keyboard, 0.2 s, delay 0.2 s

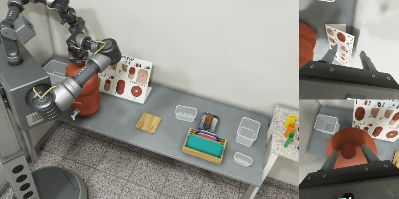R -344 1134 1499, -6 85 53, 99 0 11, 76. L -363 1106 1760, 35 89 29, 42 -43 80, 70. Base. Camera 1523, 4 68 73, 100 -6 0

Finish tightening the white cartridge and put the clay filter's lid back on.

R> d1 r22 s13 x1
